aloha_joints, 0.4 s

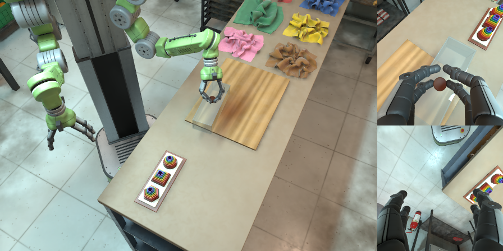R joints 2 -29 96 57 105 165 21, 469 -210 274, 11 0 -99, 15 99 1, 126, tips 18 -74 147, 18 74 147, -18 74 147, -18 -74 147. L joints 47 -31 50 99 71 -123 79, 408 375 161, 52 -14 -84, -26 -97 -1, 3, tips 18 12 143, 18 -7 143, -18 -19 146, -18 19 146. Torso joints 811. Base. Camera 1213 -29 1237, -54 19 -82, 37 93 -2
[0.825, -0.544, 0.865, 1.724, 1.247, -2.143, 1.383, 0.03, 0.018, 0.012, 0.143, 0.018, -0.007, 0.143, -0.018, -0.019, 0.146, -0.018, 0.019, 0.146, 0.033, -0.502, 1.682, 0.999, 1.828, 2.880, 0.373, 1.00, 0.018, -0.074, 0.147, 0.018, 0.074, 0.147, -0.018, 0.074, 0.147, -0.018, -0.074, 0.147, 0.811, 0.000, 0.000, 0.000]

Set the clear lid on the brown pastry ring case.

[0.488, -0.507, 0.834, 1.761, 1.052, -2.007, 1.583, 0.03, 0.018, 0.012, 0.143, 0.018, -0.007, 0.142, -0.018, -0.007, 0.142, -0.018, 0.008, 0.142, 0.035, -0.503, 1.682, 1.000, 1.829, 2.880, 0.373, 1.00, 0.018, -0.074, 0.147, 0.018, 0.074, 0.147, -0.018, 0.074, 0.147, -0.018, -0.074, 0.147, 0.812, 0.000, 0.000, 0.000]
